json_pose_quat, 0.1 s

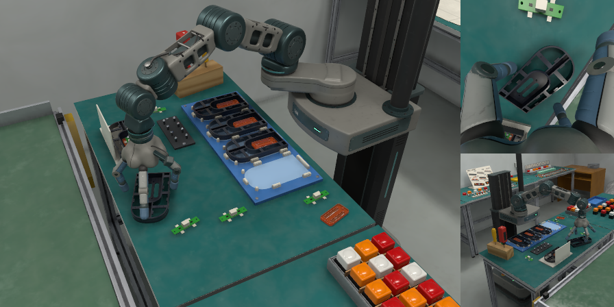R 683 42 854, 0 0 -100, 91 -42 0, 108, tips 0 -64 157, 124 0 138, 0 63 157, -124 0 138. Base. Camera 913 941 1675, -37 -69 -62, -88 47 -1
{"arm": {"position": [0.683, 0.042, 0.854], "rotation": [0.000, 0.843, 0.538, 0.000], "gripper": 0.108, "thumb": [0.000, -0.064, 0.157], "index": [0.124, 0.000, 0.138], "middle": [0.000, 0.063, 0.157], "ring": [-0.124, 0.000, 0.138]}, "base": [0.000, 0.000, 0.000]}

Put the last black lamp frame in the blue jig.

{"arm": {"position": [0.683, 0.041, 0.849], "gripper": 0.109, "middle": [0.000, 0.064, 0.157]}}
